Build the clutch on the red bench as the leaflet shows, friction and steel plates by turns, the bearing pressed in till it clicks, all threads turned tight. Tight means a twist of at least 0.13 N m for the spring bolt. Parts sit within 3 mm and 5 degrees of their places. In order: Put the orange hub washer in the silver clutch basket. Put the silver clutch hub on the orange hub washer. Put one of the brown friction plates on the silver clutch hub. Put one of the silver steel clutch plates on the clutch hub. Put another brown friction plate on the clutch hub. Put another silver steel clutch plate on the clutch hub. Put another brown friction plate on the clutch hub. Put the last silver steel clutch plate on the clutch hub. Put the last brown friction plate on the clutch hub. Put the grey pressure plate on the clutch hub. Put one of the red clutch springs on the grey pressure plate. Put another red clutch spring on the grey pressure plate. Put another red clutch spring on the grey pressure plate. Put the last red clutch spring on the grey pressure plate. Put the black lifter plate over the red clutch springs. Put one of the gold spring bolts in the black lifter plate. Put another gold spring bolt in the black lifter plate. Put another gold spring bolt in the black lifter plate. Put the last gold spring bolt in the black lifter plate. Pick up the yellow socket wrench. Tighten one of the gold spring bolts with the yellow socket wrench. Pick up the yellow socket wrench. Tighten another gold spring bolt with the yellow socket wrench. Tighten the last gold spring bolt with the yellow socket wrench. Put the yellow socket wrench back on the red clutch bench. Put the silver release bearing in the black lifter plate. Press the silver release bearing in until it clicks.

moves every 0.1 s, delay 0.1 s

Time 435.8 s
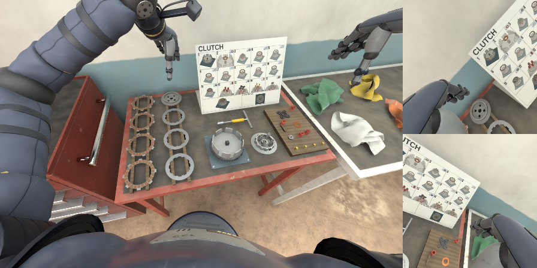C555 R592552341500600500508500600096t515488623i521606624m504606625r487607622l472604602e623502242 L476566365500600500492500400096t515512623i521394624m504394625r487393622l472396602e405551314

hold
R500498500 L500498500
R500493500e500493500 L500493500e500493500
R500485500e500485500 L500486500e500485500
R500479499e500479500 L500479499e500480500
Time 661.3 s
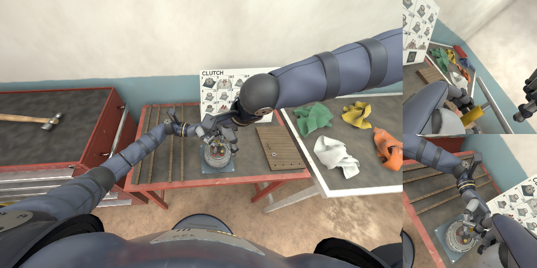C555 R518598310515595473454531583047t515504624i515589624m506543574r490541566l479539560e597513294 L516620327564500423423500436019t515470624i523436625m506436625r490460566l479460559e418616285

Lr500504504
Li498506500r500504504
Lr500503505
Lr500503505
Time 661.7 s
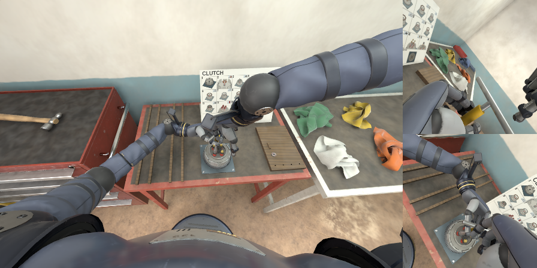C555 R518598310515595473454531583047t515504624i515589624m506543574r490541566l479539560e597513294 L516620327564500423423500436007t516465624i521443625m504443625r490465571l479461560e418616285

Lr501502505
Lr501502505
Lr500502506
Lr500502506
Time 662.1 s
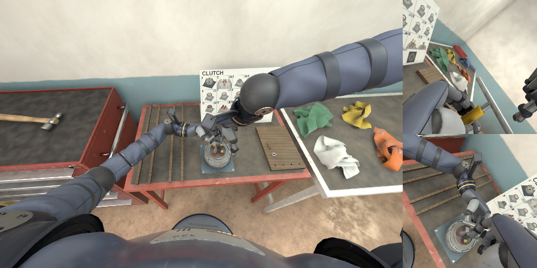C555 R518598310515595473454531583047t515504624i515589624m506543574r490541566l479539560e597513294 L516620327564500423423500436006t516464624i521443625m504443625r491469579l479461560e418616285

hold
hold
R500504500
R500509500
R500511499
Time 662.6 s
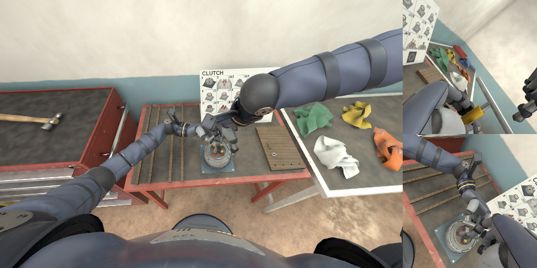C555 R518600310515595473454531583047t515504624i515589624m506543574r490541566l479539560e597514295 L516620327564500423423500436006t516464624i521443625m504443625r491470583l479461560e418616285

R499510500
R496507501
R491504503500499500500
R483502513500493500500
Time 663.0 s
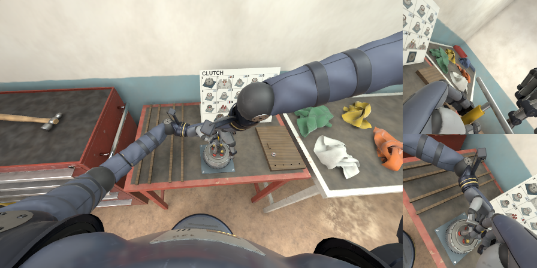C555 R516603310515595473453531583047t515504624i515589624m506543574r490541566l479539560e594516297 L516620327564500423423500436006t516464624i521443625m504443625r491470583l479461560e418616285

R479501525500487500500
R487501535500484500500e490509510
R500500540500484500500e500511505
R516500537500484500500
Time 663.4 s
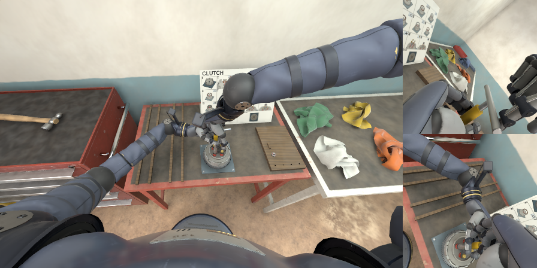C555 R511604322520595476439532573046t515504624i515589624m506543574r490541566l479539560e591520301 L516620327564500423423500436006t516464624i521443625m504443625r491470582l479461560e419616285

R529500530500484501500
R538500517501484501500
R541500504501483500500 Li500502500
R536500488500483500500e533507479 Li501504499
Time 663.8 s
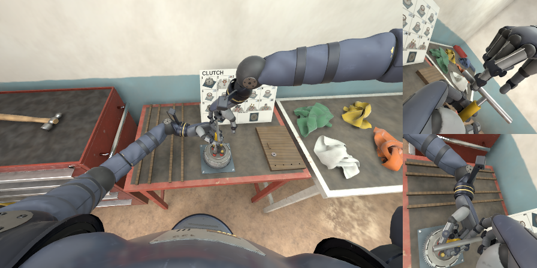C555 R524604332524595481423531556047t515504624i515590624m506543574r490541566l479539560e602526296 L516620327564500423423500436007t516464624i521442626m504443625r491470582l479461560e418616285

R527500476500484500500
R512500469500484500500
R498500467500483499500 Li499500500
R482500473500483499500 Li498498500
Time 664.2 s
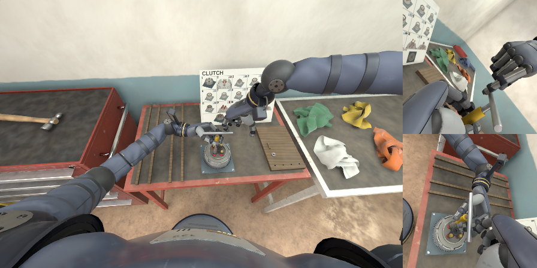C555 R533604323528595488412530536047t515504624i515590624m506543574r490541566l479539560e611528291 L516620327564500423423500436006t516465625i522445625m504443625r491470582l479461560e418616286

R471500483500484500500e479497516 Lt499499500i497497501
R464500498499484500500e471498523 Li499498500
R464500512499484500500e468503525 Li501500500
R471500526500484500500e470509523
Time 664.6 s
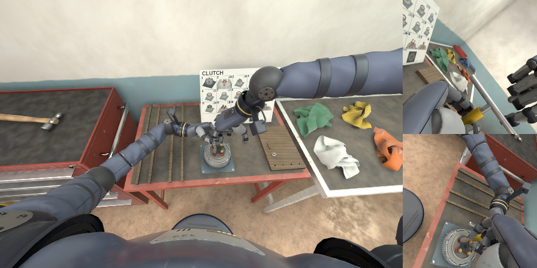C555 R519604319531595496406531511046t515504624i515589624m506543574r490541566l479539560e600528299 L516620327564500423423500436007t515464625i520443625m504443625r491470582l479461560e418616286

R482501536500484500500e475514519 Lt501500500
R497500541500484501500e485516513
R511500540500484501500e495516507
R525500531500484500500e506513500
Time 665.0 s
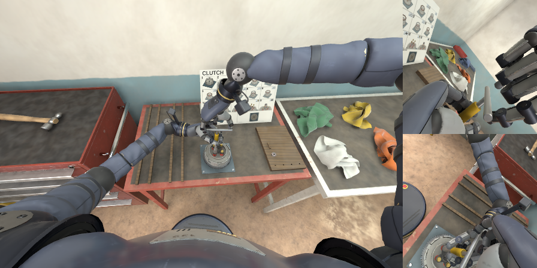C555 R516604333531595502405531491047t515504624i515590624m506543574r490541566l479539560e593534305 L516620327564500423423500436006t516464625i521443625m504443625r491470582l479461560e418616285

R533500520501483500500e512511496 Li500502500
R535500504501483500500e520507490
R533500490500484500500e523504487 Li500504499
R523500477500484500500i501498500e522501486
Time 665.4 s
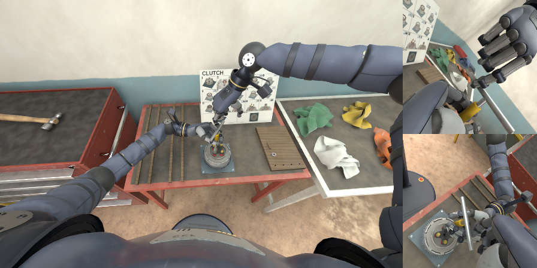C555 R528604340529595510410530468047t515504624i515590624m506543574r490541566l479539560e600537301 L516620327564500423423500436006t516464625i521443626m504443625r491470582l479461560e418616285

R510500470500484500500
R494500468500484499500 Li501500500
R480500471500484499500 Li500498500
R467500482500483500500i500501500 Lt500499499i500497500
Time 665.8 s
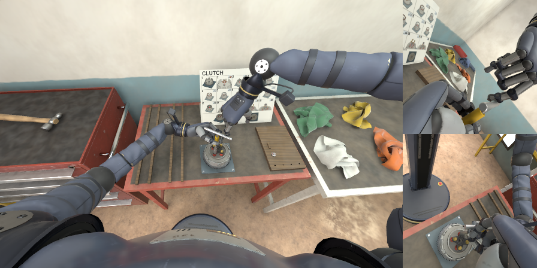C555 R529604327525595518422531446046t515504624i516588624m506543574r490541566l479539560e603537300 L516620327564500423423500436006t516465625i522444625m504443625r491470582l479461560e418616286

R460500495499484500500e465499521 Li500498500
R461500511499484500500i499502500e460501522 Lt499499499
R466500524500484500500e459505520 Li500501500
R478501534500484500500e463507516
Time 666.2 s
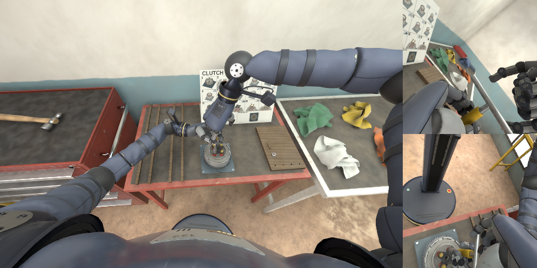C555 R515604328521595522436531430047t515504624i515589624m506543574r490541566l479539560e587538309 L516620327564500423423500436006t515464624i521442625m504443625r491470582l479461560e418616285

R491500538500484500500e471507511 Lt500501501
R507500537500484500500e483506506
R520500531501484500500
R529500517501484500500 Li499501500
